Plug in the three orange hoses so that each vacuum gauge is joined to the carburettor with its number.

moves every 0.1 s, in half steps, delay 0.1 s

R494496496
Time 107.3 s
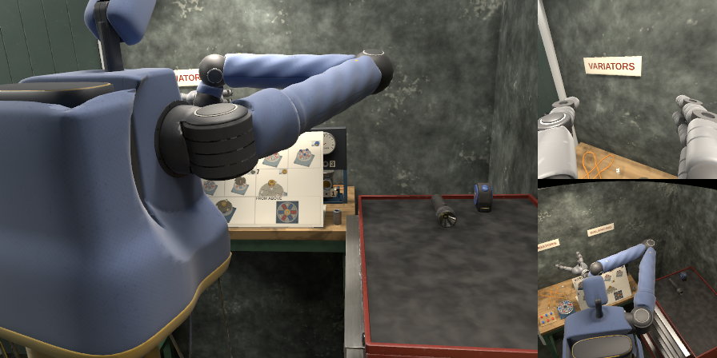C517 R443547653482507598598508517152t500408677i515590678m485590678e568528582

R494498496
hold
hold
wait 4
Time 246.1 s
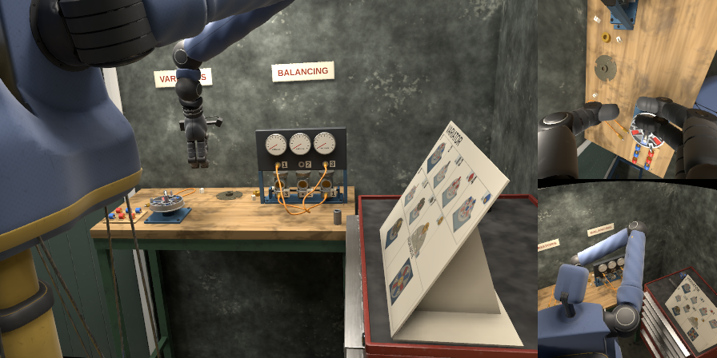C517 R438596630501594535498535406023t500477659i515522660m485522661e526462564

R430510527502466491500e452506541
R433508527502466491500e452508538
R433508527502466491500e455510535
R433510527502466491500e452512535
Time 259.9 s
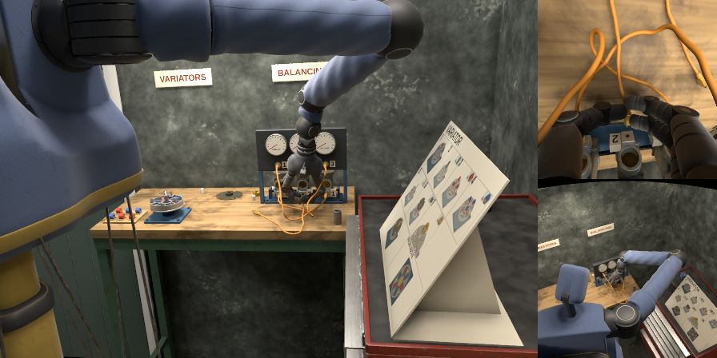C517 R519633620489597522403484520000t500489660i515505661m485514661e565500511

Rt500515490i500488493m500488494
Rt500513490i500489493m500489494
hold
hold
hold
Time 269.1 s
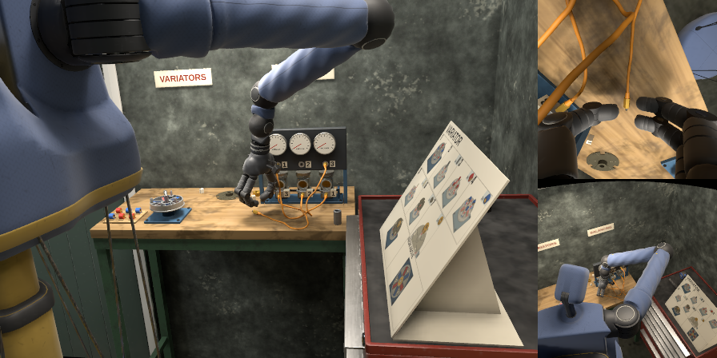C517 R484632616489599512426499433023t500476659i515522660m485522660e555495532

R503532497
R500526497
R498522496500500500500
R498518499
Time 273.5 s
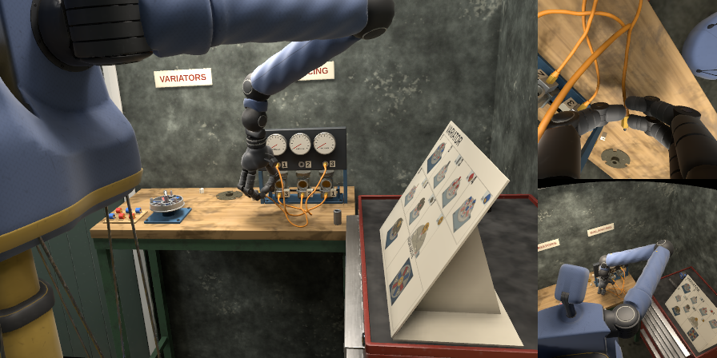C517 R487622615502598519420513442000t500486658i515506660m485511660e555490532

R515426497515532494500t500511494e512466476
R519422495511532499500t500512493i500490494m500489494e513460472
R525422495509534502500e514460468
R536428494505536504500t500513492i500489493m500489494e515462463
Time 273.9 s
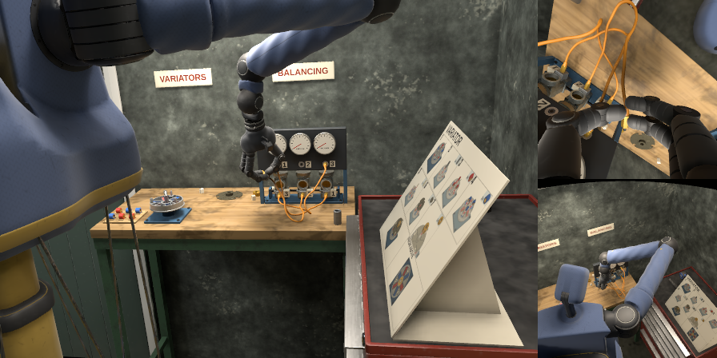C517 R492606614511596528408520466000t500487658i515506660m485511660e558481527

R549436494502536504500i500488493m500488494
R559450492497536503500t500514492
R565468492493536499500t500514491m500487493
R563502493493536496500t500515491i500487492
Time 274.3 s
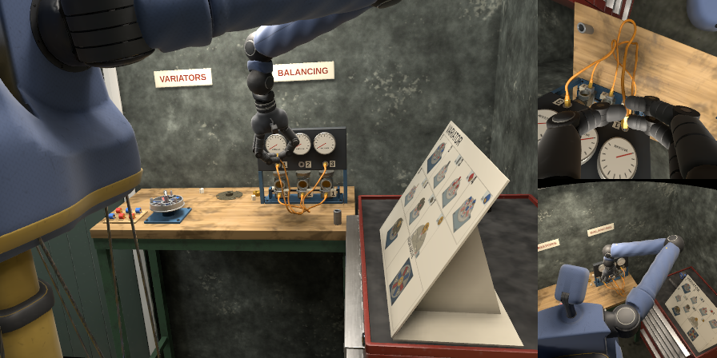C517 R504594612515596525402517493000t500487659i515506661m485510661e561474519

R558532496492534494500t500515490m500486492
R546550510492526488500e480520549
R534552528492518485500t500516489i500486491e466512571
R516540537492510485500e457498579
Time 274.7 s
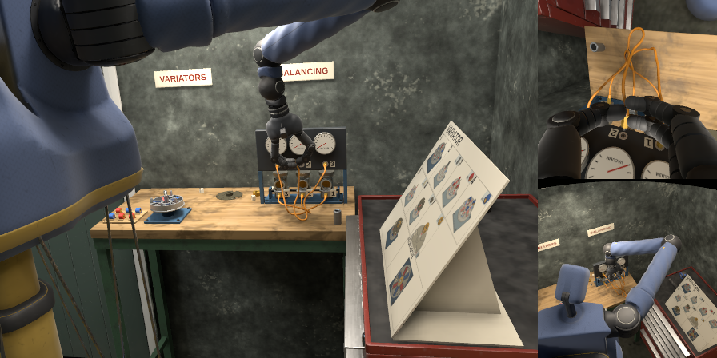C517 R517601613525596514404523514000t500487659i515506661m485510660e559475523

R504526535493502486500t500517489i500485491m500485492e454488576
R498508521496500492500i500485490m500484491e470488548
Rt500518488
Rt500519487i500484489
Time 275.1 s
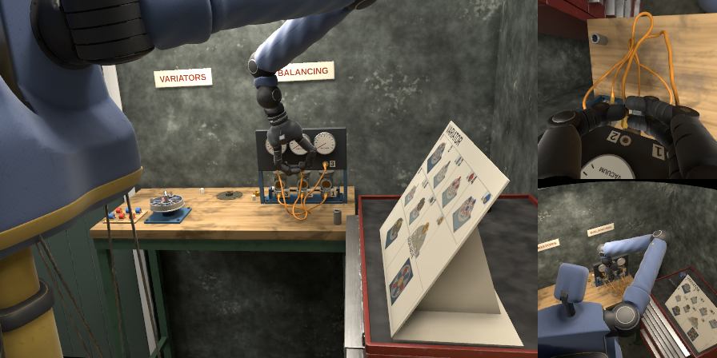C517 R519607620532594509406530516000t500487659i515505661m485510661e551473538

Rt500516490i500486492m500486492
Rt500513492i500489493m500488493
Rt500512493i500490494m500489494
hold
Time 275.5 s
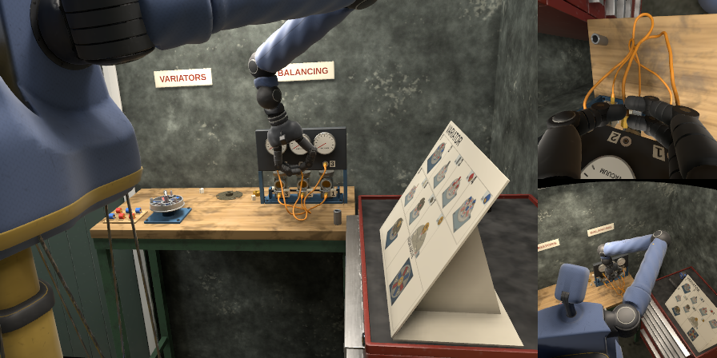C517 R519607619532594510406530516000t500487659i515505661m485510661e551473538

hold
hold
R499496510500500503500
R501496524501498508500
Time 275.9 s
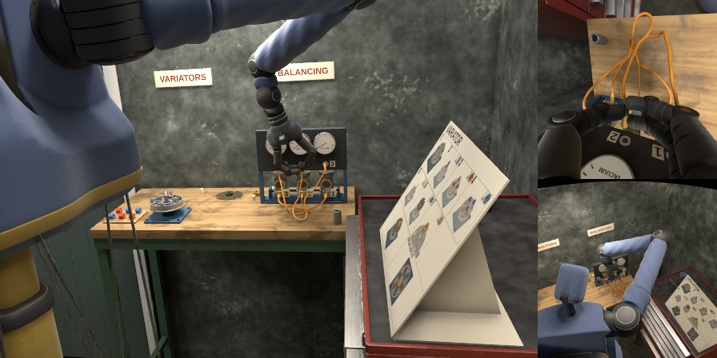C517 R519607620532594510406530516000t500487659i515505661m485510661e550473538

R498498527501498508500
R498498522500498506500
R498500514
R499500510502500501500
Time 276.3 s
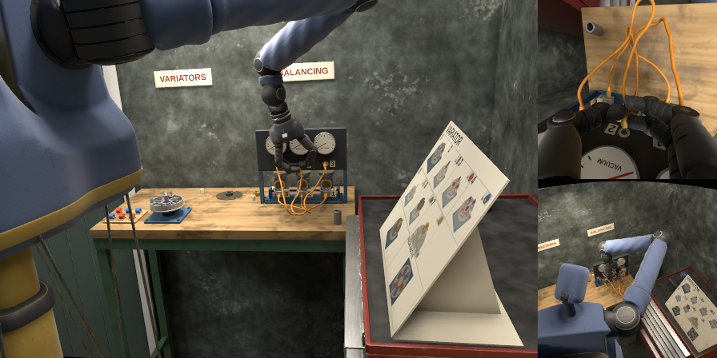C517 R519607625526596510404525515000t500487659i515505661m485510661e551474538

R499498510
R499496510
Rt500513492i500489493m500488494
R498496506t500516490i500487492m500486492
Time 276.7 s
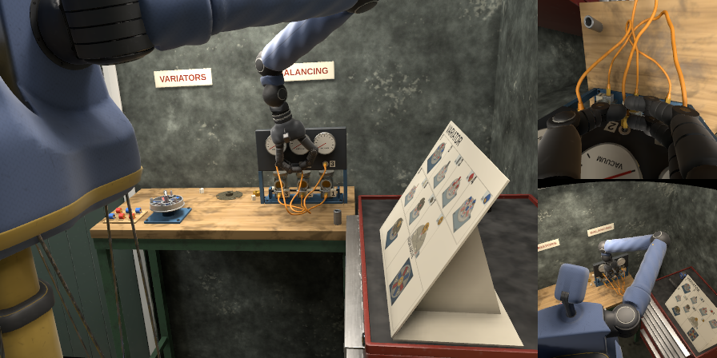C517 R520608627526596510404524515000t500487659i515505661m485510661e551475538

Rt500518488i500485490m500484491
Rt500520486i500483488m500483489
Rt500523483i500481486m500480487
R497488503t500524482i500480486m500479487
R498482506
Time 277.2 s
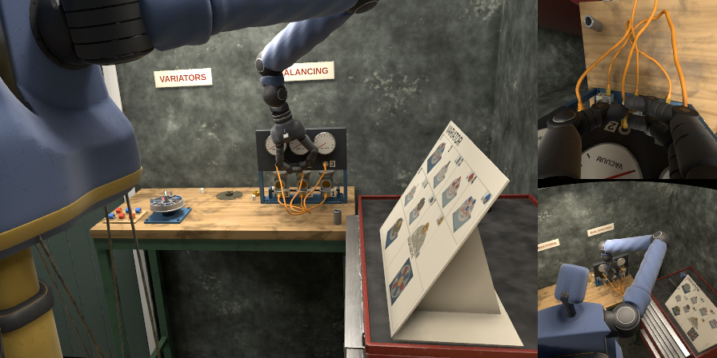C517 R520608627526596511404524515000t500487659i515505661m485510661e550475538

R499486510
R501492514t500524482i500479486m500478486
R502492520
R501490524
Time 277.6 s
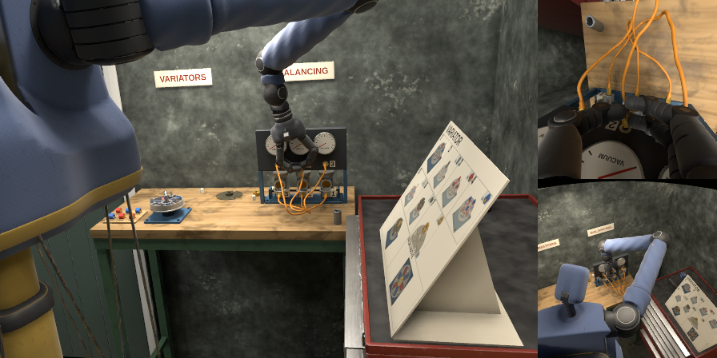C517 R520607627526596510404524515000t500488659i515505661m485511662e550475539

R499484526
R500480528
R501486527
R501492524e494494508
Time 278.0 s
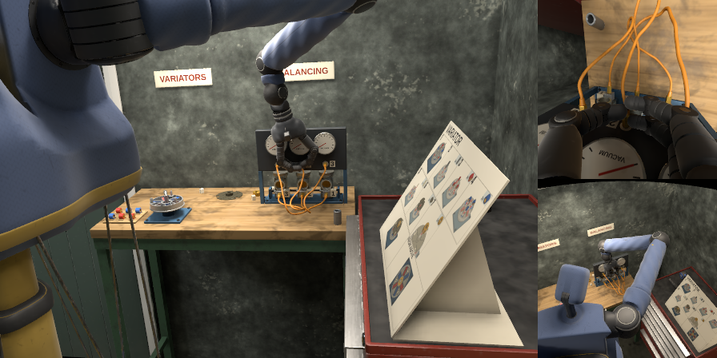C517 R520607628526596510404525514000t500488660i515505662m485511662e550475540

Re492494509
R501492524
hold
hold
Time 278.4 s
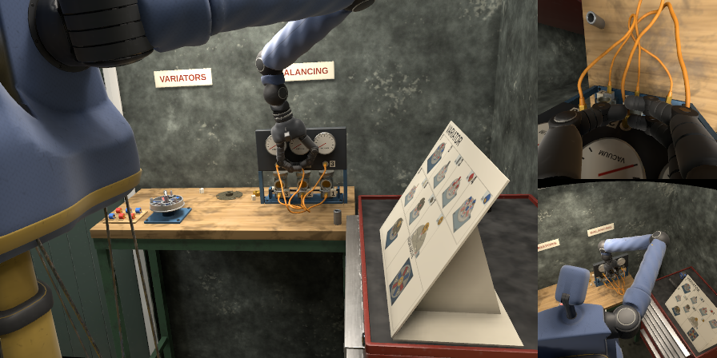C517 R521607628526596511404525513000t500488660i515505661m485511662e549475540

R502492523
R505494519
R505494522
R505494528
R504494529
R503496531
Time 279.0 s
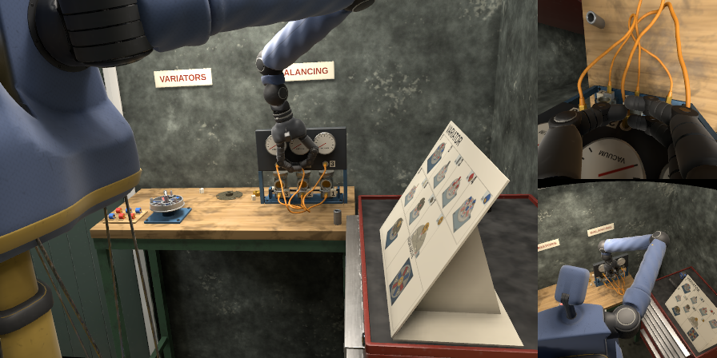C517 R521607628526596511404524513000t500488660i515505661m485511662e549475540

R506494531
hold
hold
R505490528
R505488525
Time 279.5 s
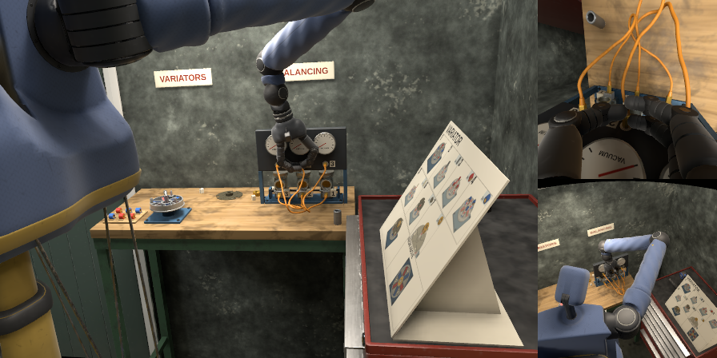C517 R521607628526596511404524513000t500488660i515505661m485511662e549475540

R505484525
R504482527
R504480527
R504480529
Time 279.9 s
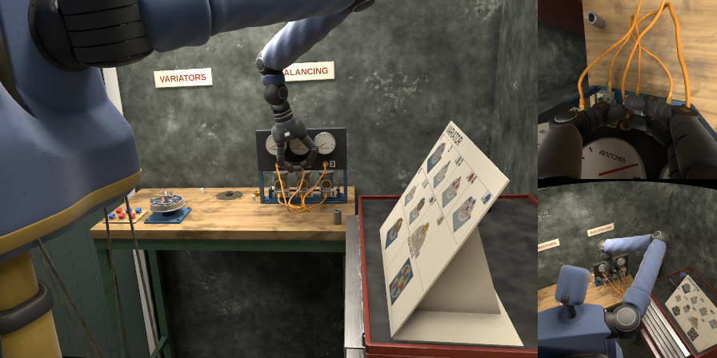C517 R521607628526596510404525513000t500488660i515505661m485511662e549475540

R504482529t500524481i500479485m500476484
R504484529
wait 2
R505484525499506502500
R503484524496506502500
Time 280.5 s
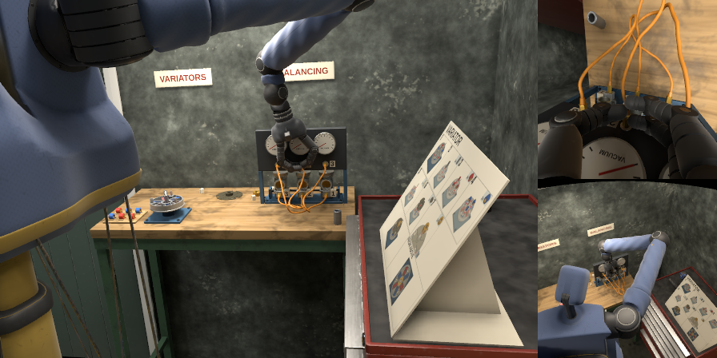C517 R521607628526596510404525513000t500489660i515505661m485511662e549475540

R504482527494504500500
R505482528496506502500
R504484529496508502500
hold
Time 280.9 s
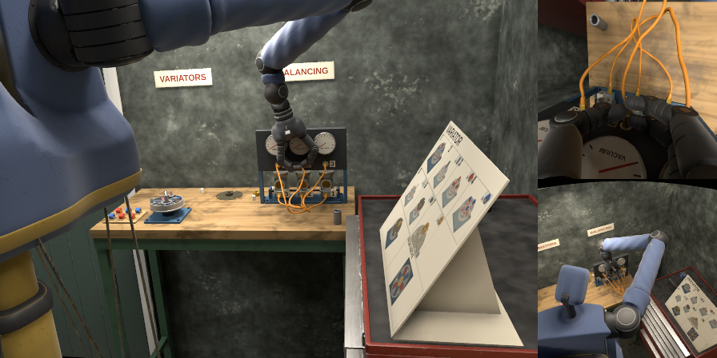C517 R521607628525596507404525511000t500489660i515505661m485511662e548474541

hold
R503488521
R503490513
R500494503
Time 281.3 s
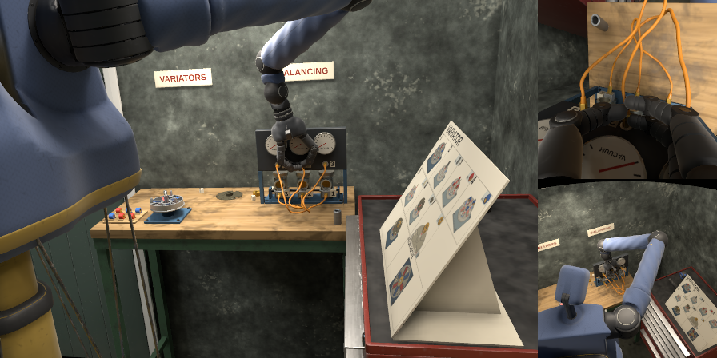C517 R521607628526596507404525510000t500489660i515505661m485511662e548474542

R498496496
R498496496
hold
hold
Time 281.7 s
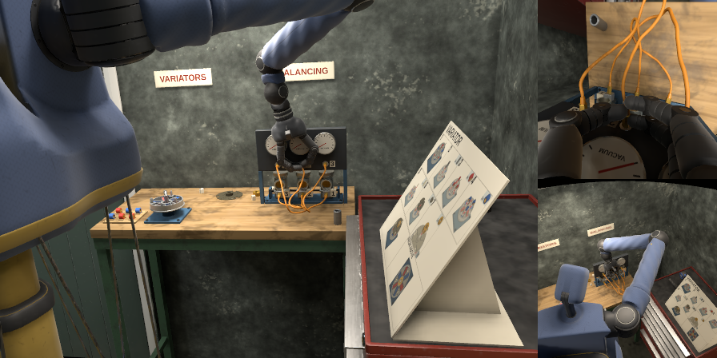C517 R521607628525596507404525511000t500488660i515505661m485511662e549474541

R498496499502508501500
R498496499506508500500m500477485
R498496499t500516487i500488490m500484489
Rt500501495i500504496m500499495
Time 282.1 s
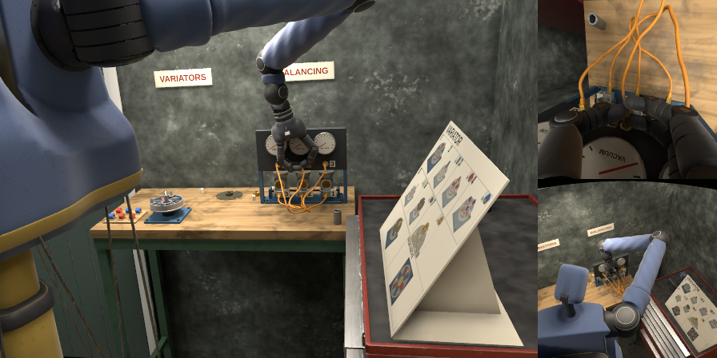C517 R521607628526596509404525512000t500488660i515505661m485511662e550475539

Rt500490500i500515499m500509498
Rt500487501i500516499m500511498
Rt500489501i500514501m500511500
Rt500495500i500506501m500508500
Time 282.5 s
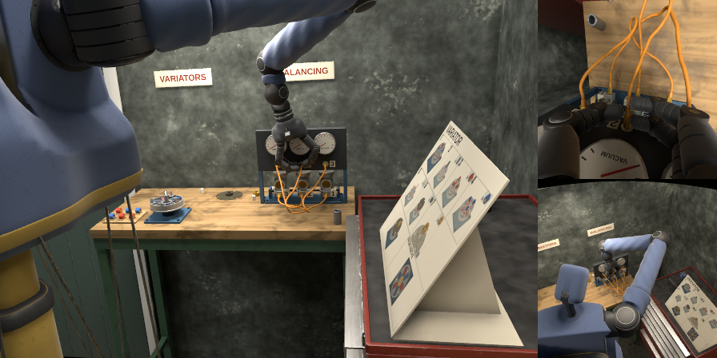C517 R521607628526596509404524514014t500481659i515517660m485517660e550475539

Rt500499499i500501500m500505500
R494494500i500499500
R491482495503500500500t500501500
R488468490506500500500m500501500
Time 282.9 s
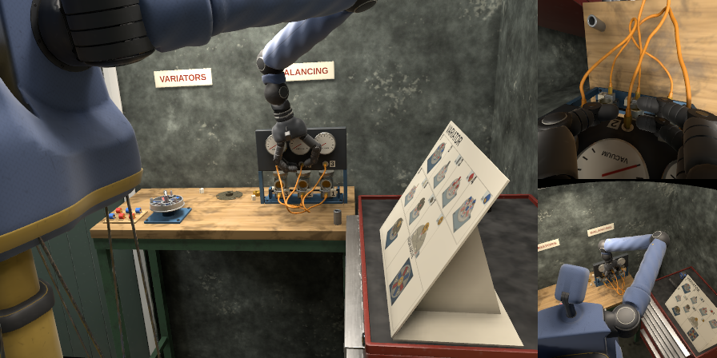C517 R521607628526596509404524514025t500476659i515522660m485524660e550475539

R484460484507502498500m500499500e511476478
R483458483508502499500m500497500
R486464486507500498500
R491474489504500498500
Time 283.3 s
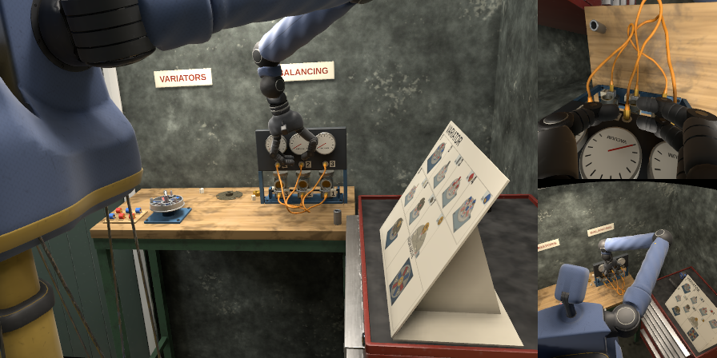C517 R518599625526595515404524516024t500477659i515522660m485524660e552470534

R493486496503500500500m500499500
R496494499
hold
hold
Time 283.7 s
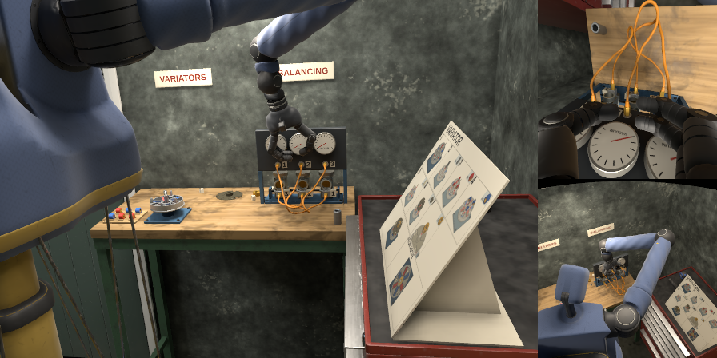C517 R517596624527595517404524517023t500477659i515522660m485522660e553468532

R499506502497500500500
R502518504
R504522508497500500500
R504520508497498500500
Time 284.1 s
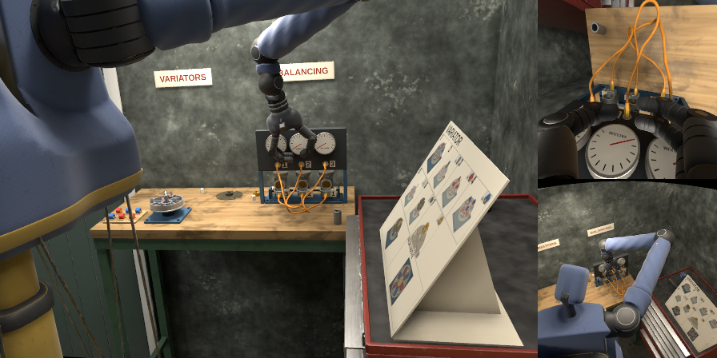C517 R518598624527595516404524516023t500477659i515522660m485522660e553470533

R502520507497498500500
R502522507496500502500
R504520508496500502500
R502516507497500500500
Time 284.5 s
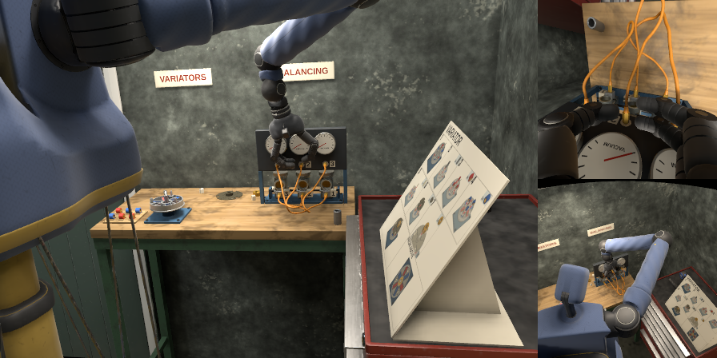C517 R519604626526596513404524515023t500477659i515522660m485522660e552473536

R500510503498500499500
hold
R497496497
Rt500504500i500496500m500496500e499496502
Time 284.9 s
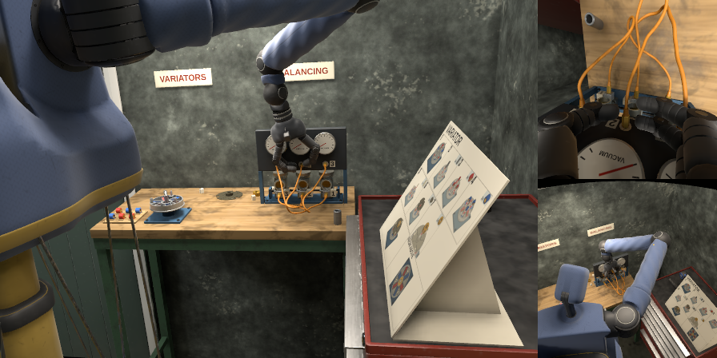C517 R520607628526596511404524515023t500477659i515522660m485522660e551475537

Rt500505500i500495500m500495500
Ri500495500
Rt500504500i500495500m500495500
Ri500495500m500495500
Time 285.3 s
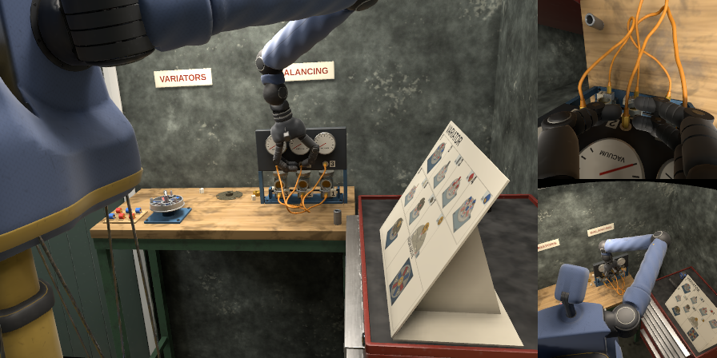C517 R520606627526596512404524515014t500481659i515518660m485518660e551474538

Rt500503499i500495500m500495500
Rt500504499i500495500m500495500
Rt500504500i500495500m500495500
Rt500504500i500495500m500495500
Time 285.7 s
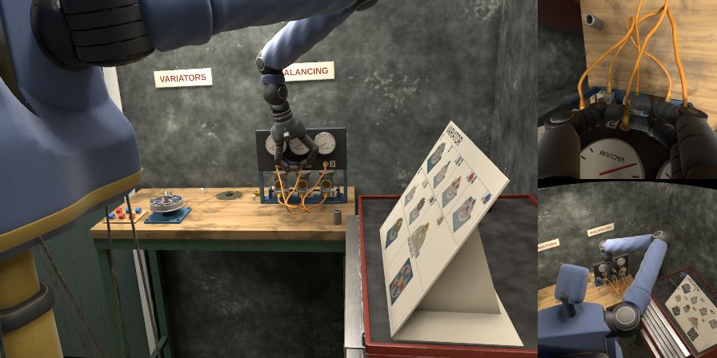C517 R520607627526596512404524515005t500485658i515512660m485513660e551474538

Rt500500499i500500499m500499500
Rt500501498i500500499m500498498
Rt500503497i500499498m500497497
hold
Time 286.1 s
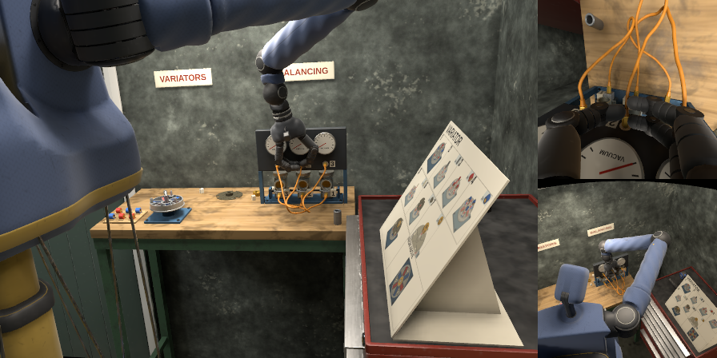C517 R520606627526596512404524515002t500486659i515509659m485511660e551474538

Rt500505498i500497499m500495498
hold
hold
hold
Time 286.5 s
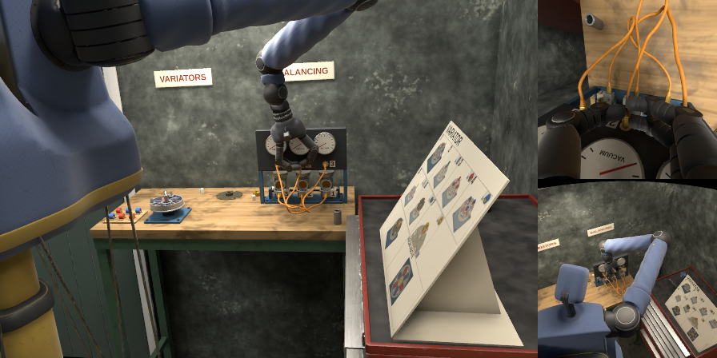C517 R520606627526596512404524515000t500487658i515506658m485512660e551474538

Rt500507496i500498499m500492496
Rt500513492i500492496m500486493
Rt500520486i500487492m500480488
Rt500522484i500488492m500478487
Rt500523484i500490494m500476486
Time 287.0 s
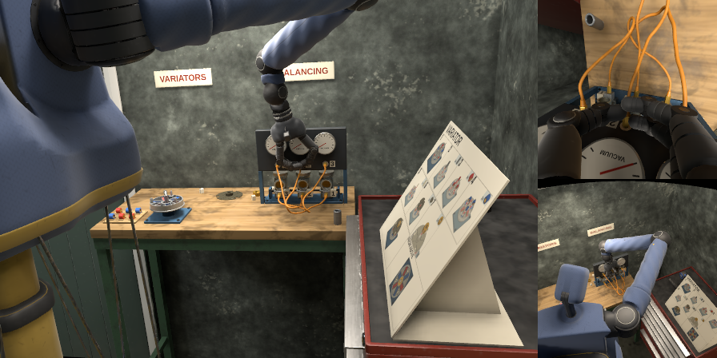C517 R520606627526596512404524515000t500488659i515500655m485513661e551474538

Ri500490494
Ri500489493m500475485
Rt500523483m500474484
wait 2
R497496503
R498494509
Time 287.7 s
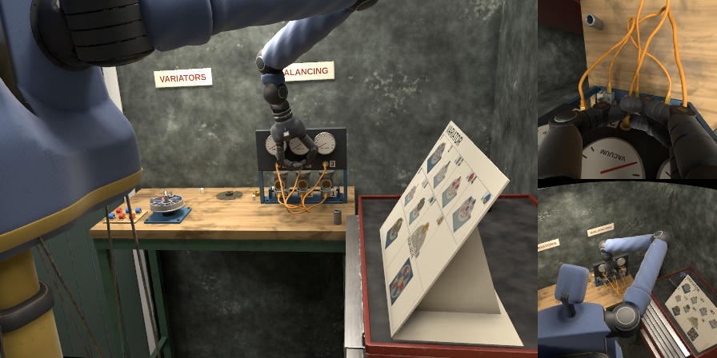C517 R520606627526596512404524515000t500489659i515499656m485513662e551474537

R498492514
R499492517i500489492m500472482
R504494517t500517487i500487493m500481489
R506494518t500509494i500495498m500492496
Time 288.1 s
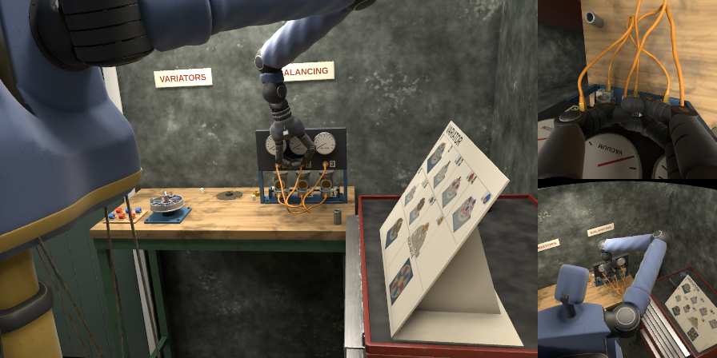C517 R519605629526596512404524513000t500495656i515501655m485503657e550474538

R506494518i500495499m500493497
R506494518t500508494i500496499
Rt500509493i500494498
R497498500500500500500t500509494i500495498
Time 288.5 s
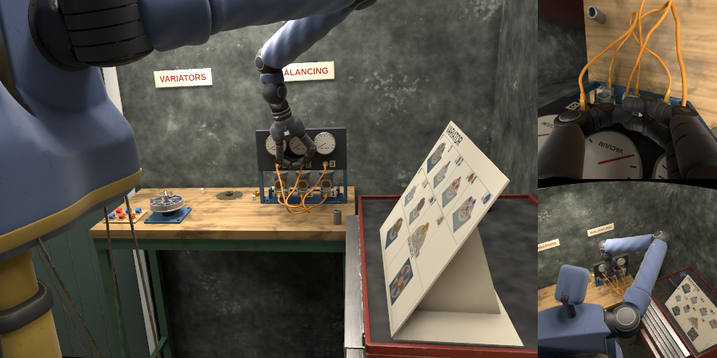C517 R520605629526595514404525510000t500495656i515502656m485504658e550474538

Rt500508494
Rt500505496i500498500m500495497
Rt500506495i500497499
Rt500507494i500496498m500494495
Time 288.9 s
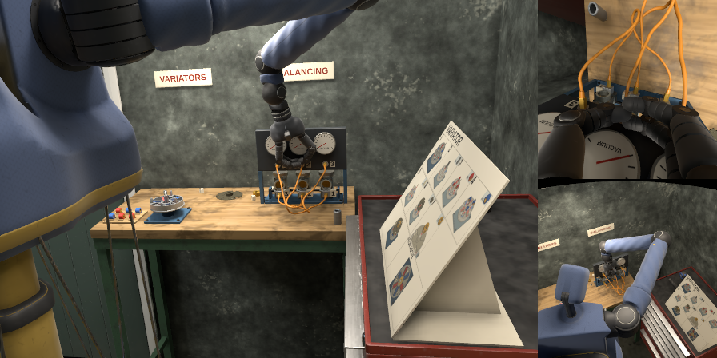C517 R519606629526595516404525508000t500495656i515502656m485503659e551474537

Rt500508493
Rt500506494i500497499
Ri500498499m500495496
Rt500504496i500499500m500497497
Rt500502497i500501501m500499498
R498494499500508500500t500498500i500504503m500502500
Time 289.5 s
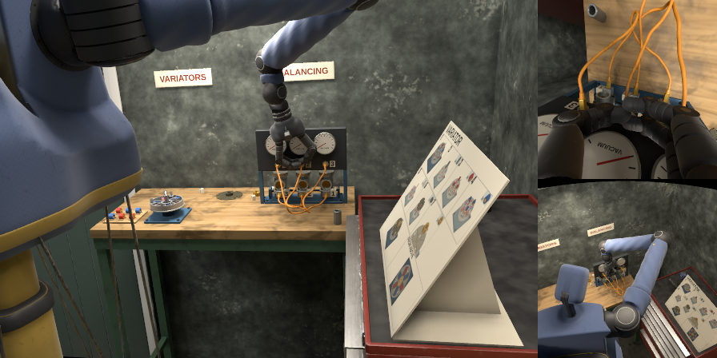C517 R520606629526595515404525509000t500494656i515502655m485504657e551474537

R497494495499514502500t500495502i500507504m500504502
R497494495499512502500t500493502i500509504m500506502
Rt500488502i500514503m500512502
Rt500485502i500516502m500516502
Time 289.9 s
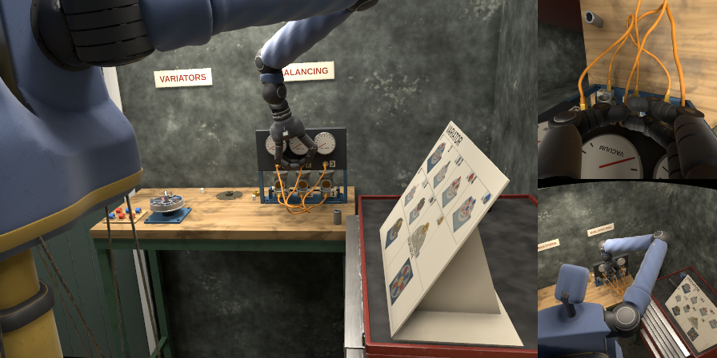C517 R520606628526596513404524515000t500488657i515510659m485508659e551474537

Rt500488501i500513501m500514501
Rm500510500
Rt500498500i500502500m500506500
R497496500
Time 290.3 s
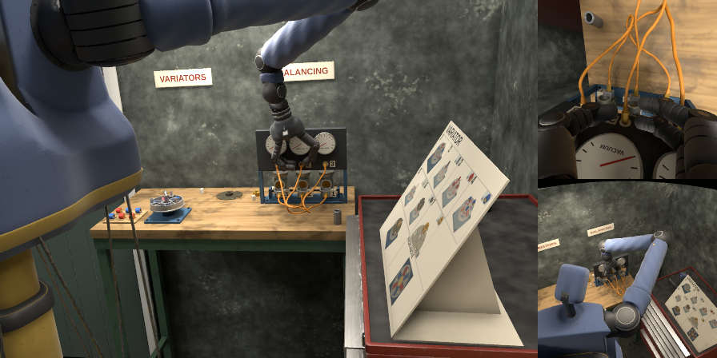C517 R520605628526596513404524515027t500474658i515524660m485523660e551474537

Rt500501500i500499500
R500496500m500501500
R503496500t500501500i500499500m500499500
R501502498t500501500i500499500m500498500
R501508498t500501500m500497500
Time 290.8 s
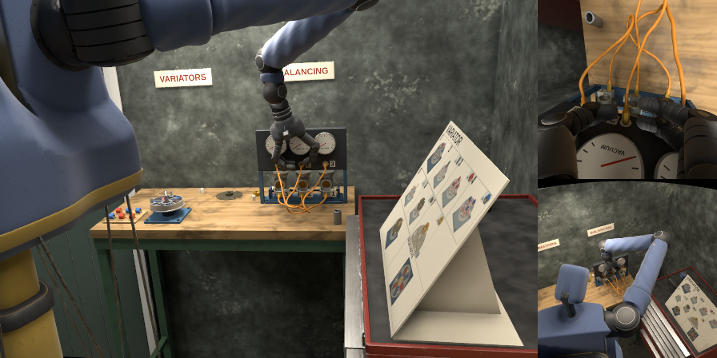C517 R520605628526596513404524515027t500475658i515523660m485525660e551474537

R500508500t500501500i500499500m500497500
Rt500501500m500497500
R497498500500502500500
Rm500498500
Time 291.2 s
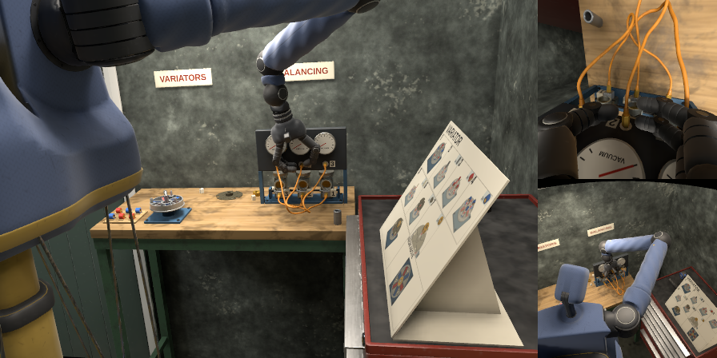C517 R520607628526596513404524515023t500476659i515522660m485522660e551475537

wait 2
R498498499
R497500497t500504500i500496500m500495500
Rt500505500i500495500
Ri500495500m500495500
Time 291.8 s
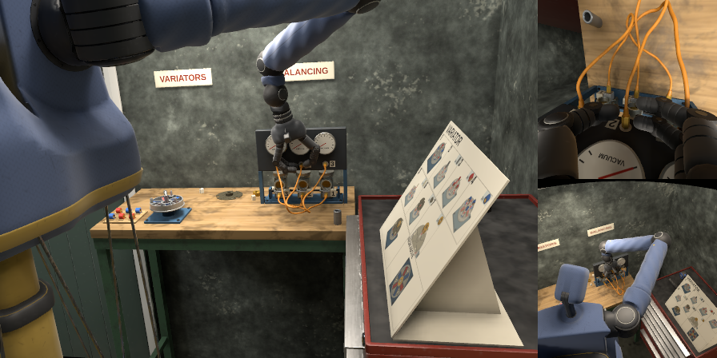C517 R520608628526596513404524516019t500478659i515520660m485519660e551476537

Rt500504500i500495500m500495500
Rt500503500i500495500m500495500
Rt500503500i500495500m500495500
Rt500504500i500495500m500495500
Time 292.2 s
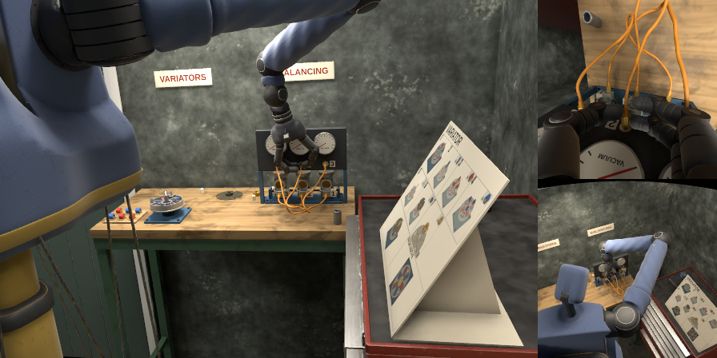C517 R520607628526596513404524516008t500483659i515514660m485513660e551476537

Rt500504500i500495500m500495500
Rt500499500i500495500m500500499
Ri500495500m500500499
Ri500495500
